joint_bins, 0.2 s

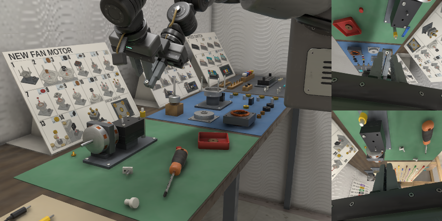R joints 101 29 -103 117 -40 -4 84, 498 -16 183, 16 62 -77, -98 0 -21, 3. L joints 107 31 -103 120 -41 0 -92, 489 28 217, 16 -62 -77, 98 0 21, 18. Torso joints 750. Base. Camera 57 739 345, 45 -86 -26, -89 -46 -1

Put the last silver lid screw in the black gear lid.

128 128 128 128 128 128 128 1 122 124 127 123 132 126 123 41 128 128 128 128
